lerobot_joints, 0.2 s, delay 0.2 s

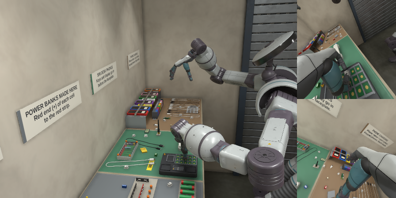R joints 113 35 -48 114 61 -114 60, 692 -102 380, 0 0 -100, 100 0 0, 119, tips 21 -14 152, 30 130 154, 6 130 155. L joints 50 80 -28 122 104 -61 -45, 531 333 34, 0 0 -100, -27 96 0, 11, tips 24 -35 133, 26 -79 136, 9 -54 85. Torso joints 413. Base. Camera 195 1487 773, 41 -86 -31, -91 -42 -4
{"right_j1.pos": 112.7, "right_j2.pos": 34.7, "right_j3.pos": -48.3, "right_j4.pos": 113.6, "right_j5.pos": 61.2, "right_j6.pos": -113.7, "right_j7.pos": 59.6, "right_grip.pos": 100, "right_thumb_x.pos": 21.3, "right_thumb_y.pos": -13.6, "right_thumb_z.pos": 151.9, "right_index_x.pos": 29.9, "right_index_y.pos": 129.6, "right_index_z.pos": 153.6, "right_middle_x.pos": 5.7, "right_middle_y.pos": 130.3, "right_middle_z.pos": 154.5, "left_j1.pos": 49.7, "left_j2.pos": 79.8, "left_j3.pos": -27.8, "left_j4.pos": 121.5, "left_j5.pos": 103.6, "left_j6.pos": -61.3, "left_j7.pos": -45.1, "left_grip.pos": 9, "left_thumb_x.pos": 24.1, "left_thumb_y.pos": -35.1, "left_thumb_z.pos": 133.1, "left_index_x.pos": 26.3, "left_index_y.pos": -78.7, "left_index_z.pos": 135.8, "left_middle_x.pos": 9.0, "left_middle_y.pos": -54.4, "left_middle_z.pos": 85.4, "t1.pos": 413.0, "forward.pos": 0.0, "left.pos": 0.0, "turn_left.pos": 0.0}

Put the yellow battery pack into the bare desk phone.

{"right_j1.pos": 112.7, "right_j2.pos": 34.7, "right_j3.pos": -48.3, "right_j4.pos": 113.6, "right_j5.pos": 61.2, "right_j6.pos": -113.7, "right_j7.pos": 59.6, "right_grip.pos": 100, "right_thumb_x.pos": 21.2, "right_thumb_y.pos": -13.5, "right_thumb_z.pos": 151.9, "right_index_x.pos": 30.0, "right_index_y.pos": 129.5, "right_index_z.pos": 153.6, "right_middle_x.pos": 5.7, "right_middle_y.pos": 130.2, "right_middle_z.pos": 154.5, "left_j1.pos": 50.1, "left_j2.pos": 80.0, "left_j3.pos": -27.5, "left_j4.pos": 121.7, "left_j5.pos": 103.9, "left_j6.pos": -61.7, "left_j7.pos": -44.8, "left_grip.pos": 8, "left_thumb_x.pos": 24.2, "left_thumb_y.pos": -37.1, "left_thumb_z.pos": 133.5, "left_index_x.pos": 26.2, "left_index_y.pos": -79.0, "left_index_z.pos": 135.8, "left_middle_x.pos": 9.0, "left_middle_y.pos": -54.5, "left_middle_z.pos": 92.4, "t1.pos": 413.0, "forward.pos": 0.0, "left.pos": 0.0, "turn_left.pos": 0.0}
